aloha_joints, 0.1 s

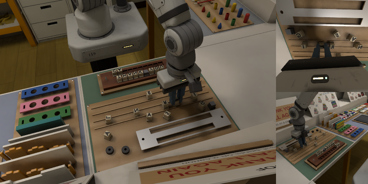R joints -21 32 107 0 41 14, 542 180 829, 0 0 -100, 11 -99 0, 14. Torso joints 415. Camera 922 -12 1349, -64 13 -75, 27 96 -6
[-0.358, 0.554, 1.868, 0.001, 0.722, 0.244, 0.12, 0.415]

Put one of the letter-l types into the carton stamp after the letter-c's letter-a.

[-0.358, 0.529, 1.861, 0.001, 0.754, 0.245, 0.00, 0.415]
